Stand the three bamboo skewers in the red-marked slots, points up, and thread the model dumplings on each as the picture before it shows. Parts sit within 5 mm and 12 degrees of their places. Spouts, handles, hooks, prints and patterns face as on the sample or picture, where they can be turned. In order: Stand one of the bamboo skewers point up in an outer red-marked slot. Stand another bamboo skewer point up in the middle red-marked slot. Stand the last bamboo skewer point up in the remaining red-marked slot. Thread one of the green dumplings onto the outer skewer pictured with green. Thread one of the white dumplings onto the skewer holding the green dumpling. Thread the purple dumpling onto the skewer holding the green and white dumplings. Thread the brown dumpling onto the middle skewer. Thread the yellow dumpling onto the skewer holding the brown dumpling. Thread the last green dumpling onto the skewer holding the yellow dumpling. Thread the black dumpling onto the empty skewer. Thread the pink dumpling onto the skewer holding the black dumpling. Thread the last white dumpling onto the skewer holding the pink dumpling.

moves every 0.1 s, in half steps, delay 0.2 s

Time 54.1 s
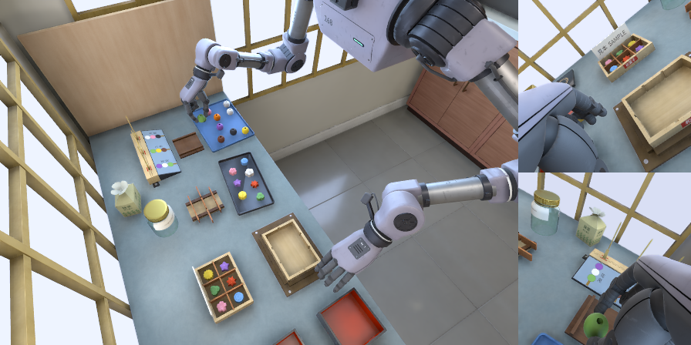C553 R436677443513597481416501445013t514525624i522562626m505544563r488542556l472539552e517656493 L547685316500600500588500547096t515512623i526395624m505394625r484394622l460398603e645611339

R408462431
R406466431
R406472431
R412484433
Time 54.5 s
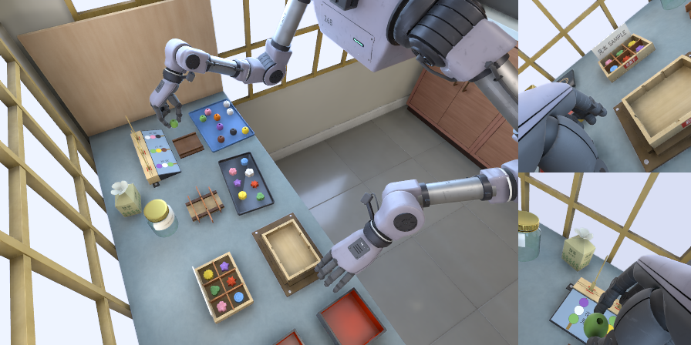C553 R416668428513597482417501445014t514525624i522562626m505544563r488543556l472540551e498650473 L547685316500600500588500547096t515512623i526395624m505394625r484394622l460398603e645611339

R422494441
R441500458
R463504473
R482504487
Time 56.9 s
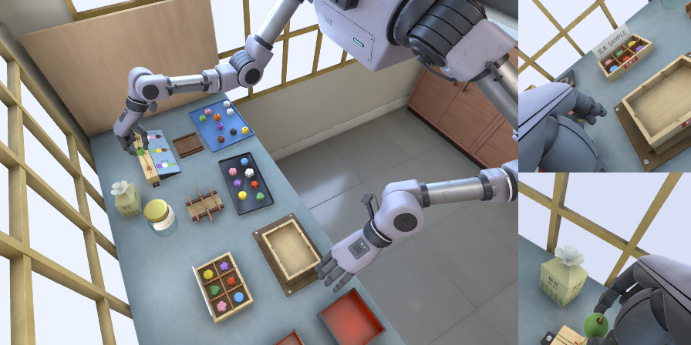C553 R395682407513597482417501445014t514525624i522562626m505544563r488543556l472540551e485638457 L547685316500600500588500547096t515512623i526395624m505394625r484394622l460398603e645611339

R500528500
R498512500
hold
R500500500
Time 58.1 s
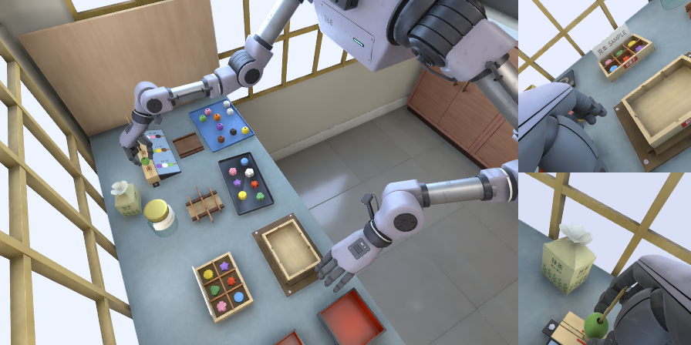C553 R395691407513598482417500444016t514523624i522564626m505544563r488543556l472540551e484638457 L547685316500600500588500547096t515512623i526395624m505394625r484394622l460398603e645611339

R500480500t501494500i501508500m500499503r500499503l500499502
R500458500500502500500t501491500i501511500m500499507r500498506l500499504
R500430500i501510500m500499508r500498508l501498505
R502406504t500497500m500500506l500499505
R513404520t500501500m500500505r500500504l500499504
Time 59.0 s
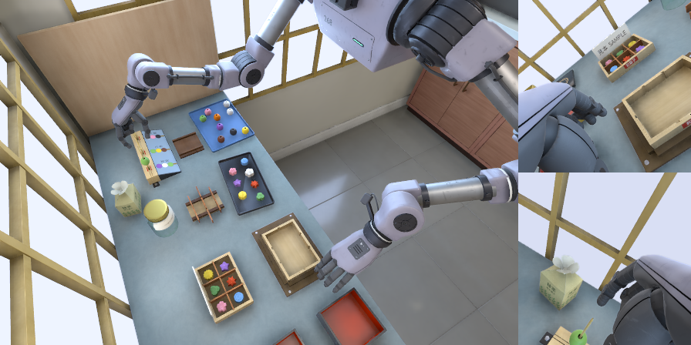C553 R399666413511598482416499445030t515515624i523577626m505543574r489540565l473537559e488643463 L546685316500600500588500547096t515512623i526395624m505394625r484394622l460398603e645611339

R574532605
R572532605502498500500
R572532603504498500500
R572532603504500500500
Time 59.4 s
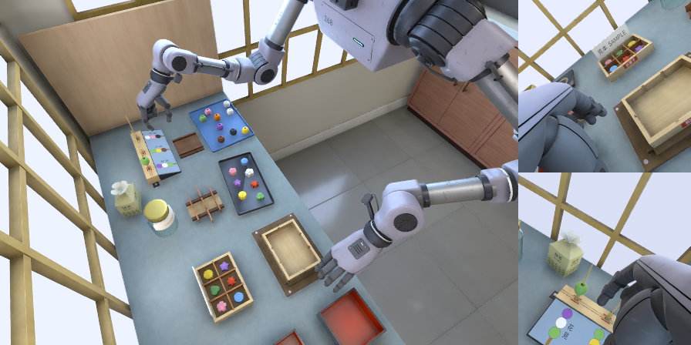C553 R415671435510598483416499446030t515516624i523577626m505543574r489540566l473538559e502653487 L547685316500600500588500547096t515512623i526395624m505394625r484394622l460398603e645611338

R572532603502500500500
R570532603502500500500
R570532603502500502500
R572532603504500502500
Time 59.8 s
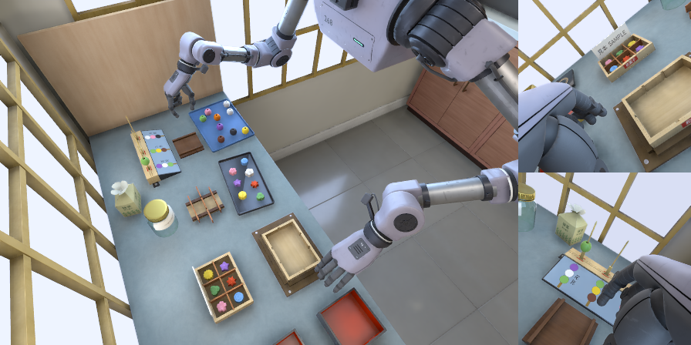C553 R430678458509599486416500445030t515516624i523577626m505543574r489540566l473538559e516649520 L547685316500600500588500547096t515512623i526395624m505394625r484394622l460398603e645611338

R572530603
R570532601502500500500
R568538599
R561550582
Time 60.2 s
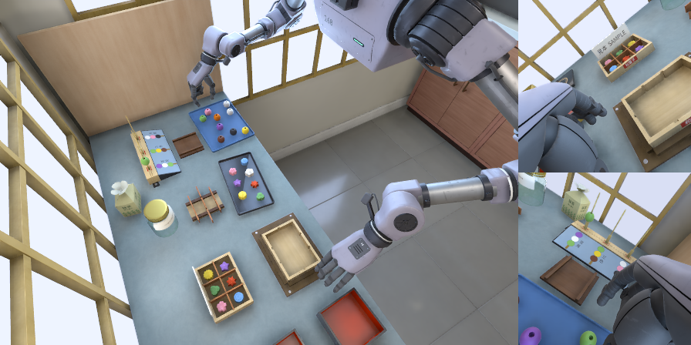C553 R445684480508599488416500446029t515516624i523577626m505543574r489540566l473538559e524621555 L547685316500600500588500547096t515512623i526395624m505394625r484394622l460398603e645611338

R500500504500500500500 L500502504500500500500
L496504510
hold
R502500502
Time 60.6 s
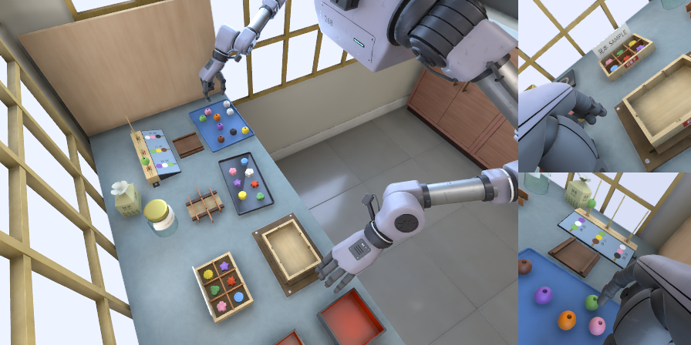C553 R450687487507599488416500446030t515516624i523577626m505543574r489540566l473538559e523613560 L547685316500600500588500547096t515512623i526395624m505394625r484394622l460398603e645611339

hold
R500500504
R508506502
R522516501502504500500
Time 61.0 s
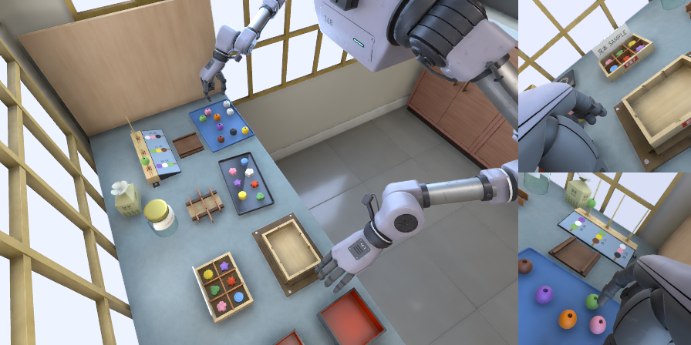C553 R450687487507599488416500446030t515516624i523577626m505543574r489540566l473538559e523613560 L547685316500600500588500547096t515512623i526395624m505394625r484394622l460398603e645611339

R540532495502508500500
R554544492502510500500
R548546494502510500500
R530538497
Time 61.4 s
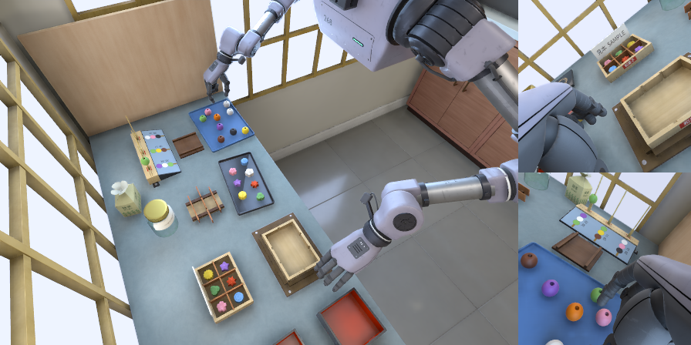C553 R456692487507599488414500450030t515516624i523577626m505543574r489540566l473538559e537623554 L547685316500600500588500547096t515512623i526395624m505394625r484394622l460398603e645611339

R512524498
R504510498
R500502500
R500500500
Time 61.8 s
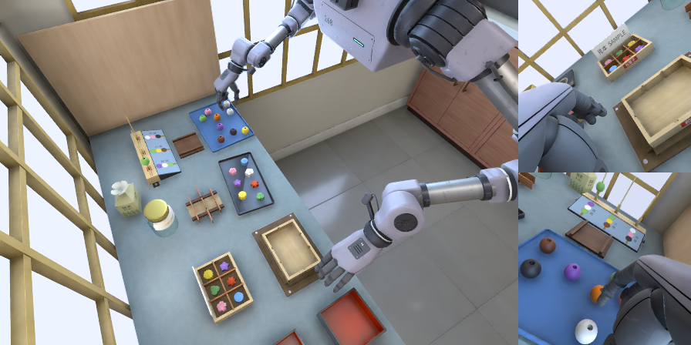C553 R462699486506599489412500453030t515516624i523577626m505543574r489540566l473538559e545629548 L547685316500600500588500547096t515512623i526395624m505394625r484394622l460398603e645611339

Ri500499500
R498510500t500503500i500495500
R498526500t500505500i500494500
R498532498i500494500
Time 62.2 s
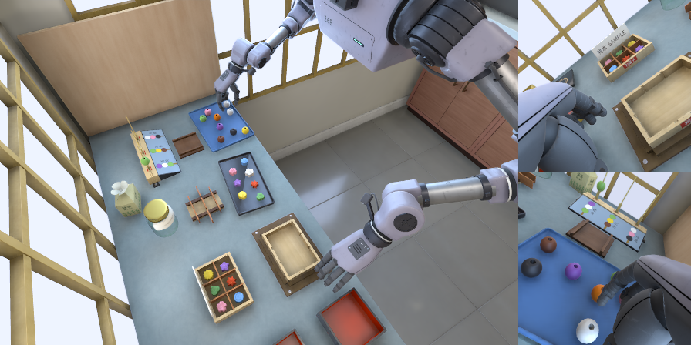C553 R462700486506599489412500452028t515516624i523576626m505543574r489540566l473538559e545630547 L547685316500600500588500547096t515512623i526395624m505394625r484394622l460398603e645611339

R498530498t500504500i500494500
R500518500t500503500i500494500
R500508500t500504500i500494500
Rt500504500i500494500
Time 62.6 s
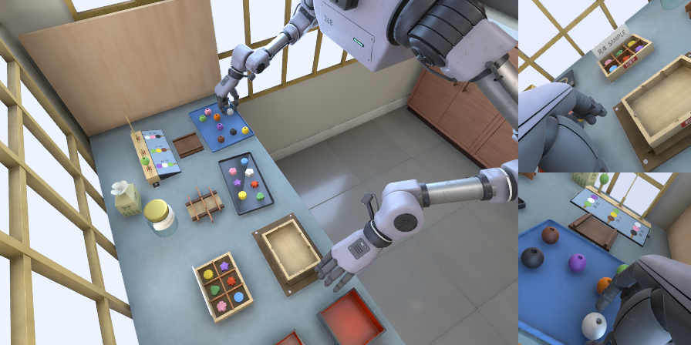C553 R462706486506599489412500453019t515521624i522568626m505543574r489540566l473538559e547634543 L547685316500600500588500547096t515512623i526395624m505394625r484394622l460398603e645611339

R500500500t500504500i500494500
Rt500501500
Rt500504499i499495498
Rt501508498i500492497m500500497r500500497l500500498
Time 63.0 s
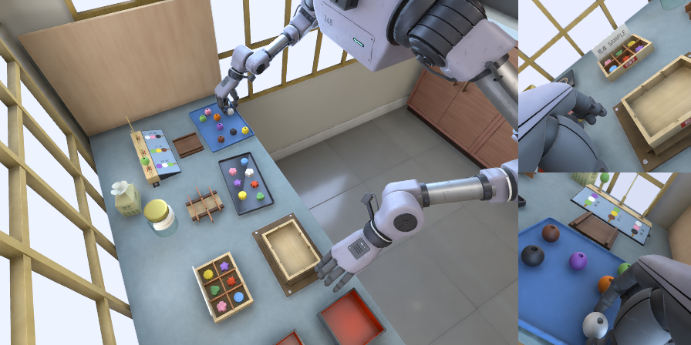C553 R462706486506599489412500453015t515523624i522563626m505543574r489540566l473538559e547634542 L547685316500600500588500547096t515512623i526395624m505394625r484394622l460398603e645611339

Rt501513497i499489496
R500488500m500500497r500500497l500500497
R500468500i499489496m500500497r500500497
R488444490t503512498m500500497l500500498
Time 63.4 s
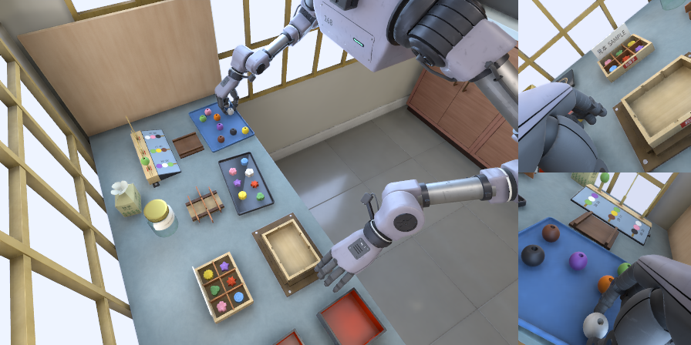C553 R462705486506599489412500453013t514525624i522562626m505543571r489540563l473538557e547634543 L547685316500600500588500547096t515512623i526395624m505394625r484394622l460398603e645611339

R473424473500498500500m500500497r500500497l500500498
R454422448500496500500
R437432428500496500500m500500497r500501497l500501498
R425446411498494500500
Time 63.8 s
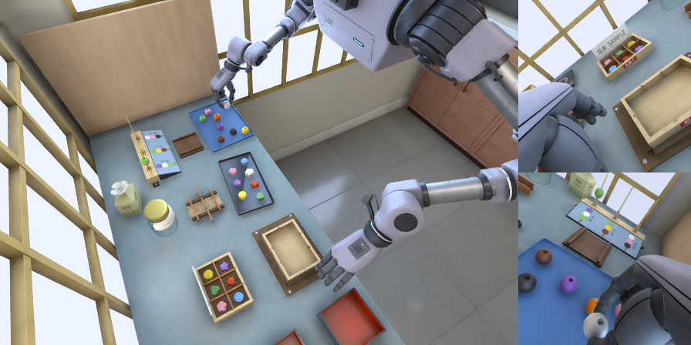C553 R457691480506599489413500451013t514525624i522562625m505543568r489540560l473538555e539632546 L547686316500600500588500547096t515512623i526395624m505394625r484394622l460398603e645611339

R421456405498494500500m500500497r500501497l500501498
R419460407500492500500
R419460407500492500500
R419460407500492500500m500501499r500502499l500501498
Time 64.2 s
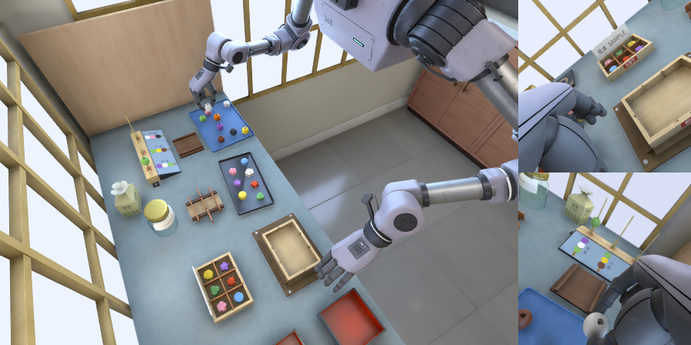C553 R440681460507599489415500447013t514525624i522562625m505543564r488542557l473539553e526651518 L547685316500600500588500547096t515512623i526395624m505394625r484394622l460398603e645612339

R419460407502494500500
R417460407500494502500
R419460407500494502500
R417464407500494502500
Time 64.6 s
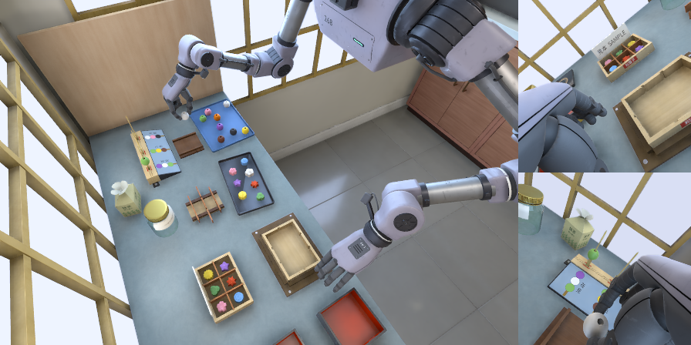C553 R423672440508599489418500443013t514525624i522562625m505544563r488543556l472540551e508655486 L547685316500600500588500547096t515512623i526395624m505394625r484394622l460398603e646612339

R415470409500494500500
R413478415500494500500
R417486425500496502500
R432496441
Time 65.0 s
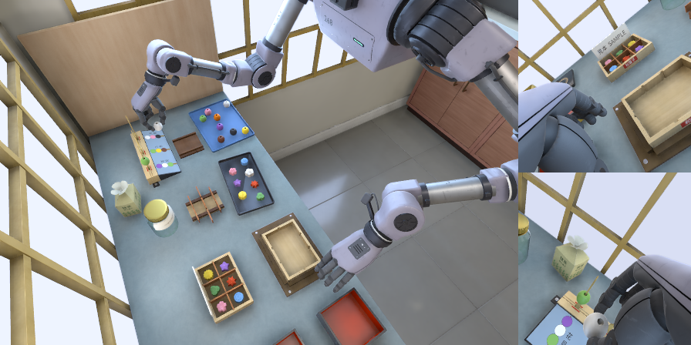C553 R405666420509599490421501439013t514525624i522562625m505544563r488543556l472540551e491644465 L547685316500600500588500547096t515512623i526395624m505394625r484394622l460398603e646612339

R451502460
R473504481
R488504496
hold
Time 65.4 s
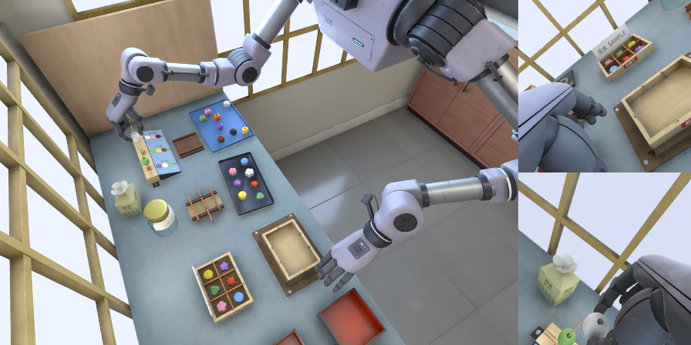C553 R394665410509599490422501438013t514525624i522562625m505544563r488543556l472540551e482636457 L547685316500600500588500547096t515512623i526395624m505394625r484394622l460398603e645611339

hold
hold
R500500500
hold
R504502492
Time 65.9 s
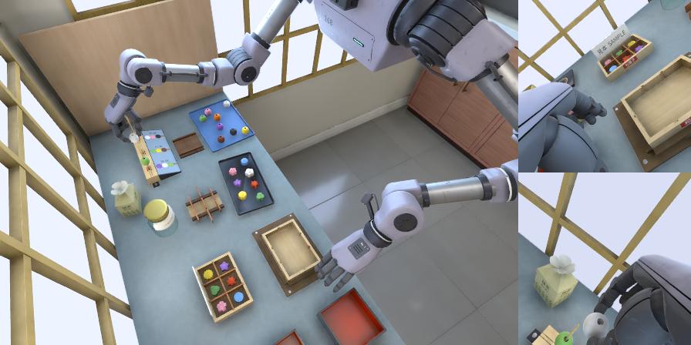C553 R393666410508599490421500438013t514525624i522562625m505544563r488543556l472540551e482636457 L547685316500600500588500547096t515512623i526395624m505394625r484394622l460398603e645611339

R507502486
R507504486
R504504488
R504506492t504512497m500501499l500501500
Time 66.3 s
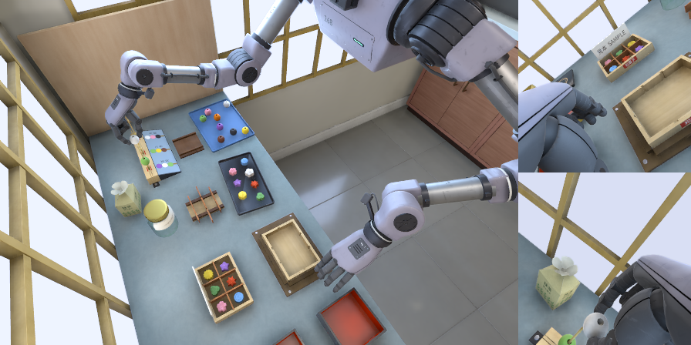C553 R394666408508599490421500438013t514525624i522562625m505544563r488543556l472540551e483636455 L547685316500600500588500547096t515512623i526395624m505394625r484394622l460398603e645611339

R502508494
R500516498
R500522500
R500532502
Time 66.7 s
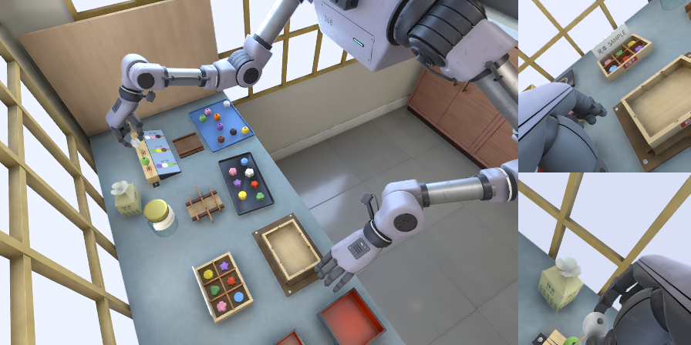C553 R395668407508599490421500438014t516525624i522562625m505545562r488543556l472540551e483636454 L547685316500600500588500547096t515512623i526395624m505394625r484394622l460398603e645611339

R500542500
R500552500
R500554500
R502544500
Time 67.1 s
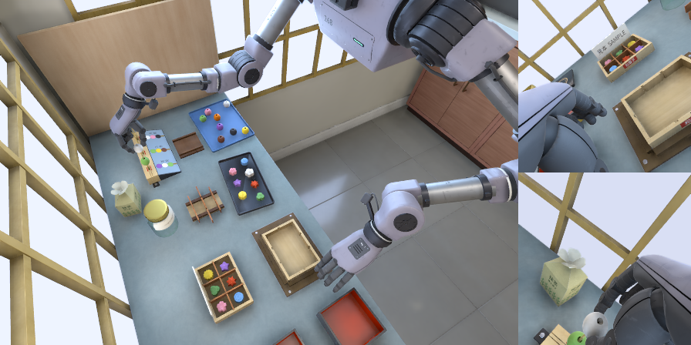C553 R395677407508599490421500438014t516525624i522562625m505545562r488543556l472541551e484637455 L547685316500600500588500547096t515512623i526395624m505394625r484394622l460398603e645611339

R500528500
R500512500
hold
hold
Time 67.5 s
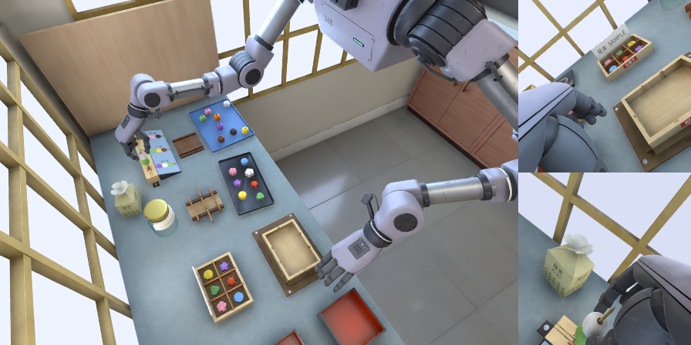C553 R395684407508599490421500438014t516525624i522562625m505545562r488543556l472541551e485638456 L547685316500600500588500547096t515512623i526395624m505394625r484394622l460398603e645611339

Rt501511498i499489497
R500502498500498500500t501505499i500495499
Rt501500500i500500499
Rt501499500i500501500
